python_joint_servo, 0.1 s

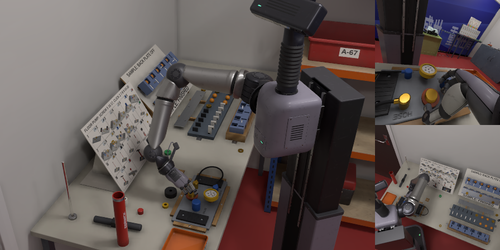R joints 98 38 27 93 -20 -56 -98, 305 -155 53, -48 -12 -87, -29 96 3, 37, tips 13 6 95, 13 74 96, 5 37 66, -8 34 55. Torso joints 823. Base. Camera 686 1051 1126, -25 -81 -53, -96 29 0
arm.servo_j([1.714, 0.658, 0.471, 1.627, -0.353, -0.973, -1.705])
arm.gripper.move(0.037)
arm.move_thumb(0.013, 0.006, 0.095)
arm.move_index(0.013, 0.074, 0.096)
arm.move_middle(0.005, 0.037, 0.066)
arm.move_ring(-0.008, 0.034, 0.055)
torso.move(0.823)
base.move(0.000, 0.000, 0.000)

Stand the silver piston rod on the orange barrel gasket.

arm.servo_j([1.771, 0.720, 0.470, 1.608, -0.282, -1.001, -1.632])
arm.move_index(0.013, 0.073, 0.096)
arm.move_middle(0.005, 0.036, 0.063)
